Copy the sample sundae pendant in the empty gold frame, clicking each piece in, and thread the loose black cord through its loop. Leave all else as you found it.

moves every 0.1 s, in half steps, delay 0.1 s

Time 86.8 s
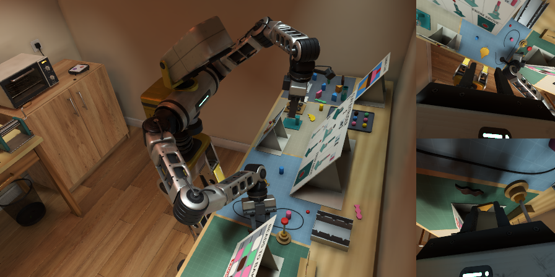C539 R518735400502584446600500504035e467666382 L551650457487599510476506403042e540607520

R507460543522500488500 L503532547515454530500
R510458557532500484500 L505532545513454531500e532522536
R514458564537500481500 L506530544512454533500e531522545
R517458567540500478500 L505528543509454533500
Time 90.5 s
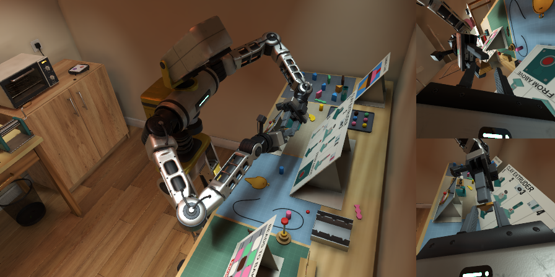C539 R551686476567529568572452450035e465683387 L552687476453522414558580488042e554646585

L501504501
hold
hold
hold
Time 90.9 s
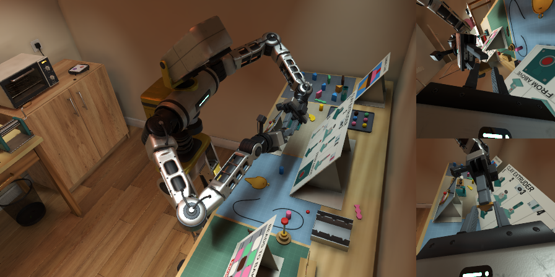C539 R551686476567529568572452450035e465683387 L552687476453521414558580488028e554646585

hold
hold
R500500500500500500510
R500500500500500500509
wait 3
R500500500
R494498494
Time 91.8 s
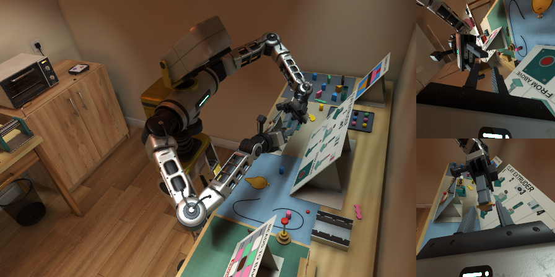C539 R551686476567529568572452450044e465683387 L552687476453522414558580488028e554646585

R485492484
R472492471497498500500
R463498461493494504500e457452466
R457514449481488509500e454450469
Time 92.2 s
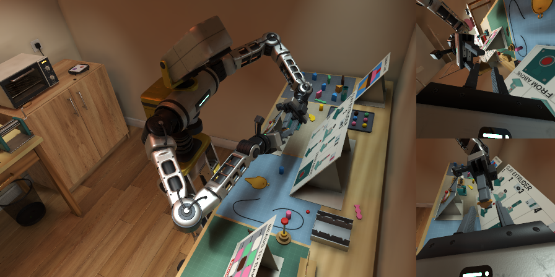C539 R548685472567530568572452450044e461680384 L552687476453521414558580488028e554646585

R453534439467478515500e459458478
R448546437459468517500e468466484 L497504500501504499500
R446548435456466517500 L492508500504510496500
R446548432453466514500 L483516500510520490500
